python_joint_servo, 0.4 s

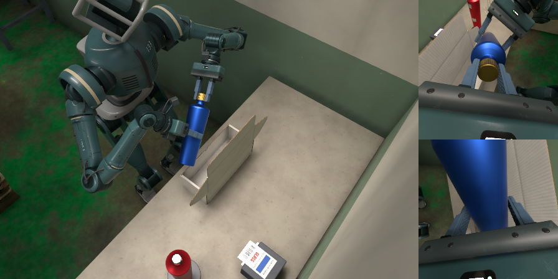R joints 52 34 -37 129 -117 91 -30, 427 -64 1073, 43 53 -73, 86 3 52, 71. L joints 57 45 -35 134 -97 70 -5, 384 47 1143, 33 -78 -53, -94 -25 -22, 34. Torso joints 406. Base. Camera 908 -522 2077, -35 40 -84, 78 63 -2
right.servo_j([0.913, 0.592, -0.640, 2.259, -2.035, 1.593, -0.525])
right.gripper.move(0.071)
left.servo_j([0.999, 0.787, -0.614, 2.336, -1.694, 1.215, -0.089])
left.gripper.move(0.034)
torso.move(0.406)
base.move(0.000, 0.000, 0.000)

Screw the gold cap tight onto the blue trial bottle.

right.servo_j([0.911, 0.592, -0.635, 2.260, -2.032, 1.589, -0.525])
right.gripper.move(0.056)
left.servo_j([1.019, 0.808, -0.644, 2.333, -1.677, 1.181, -0.931])
left.gripper.move(0.020)
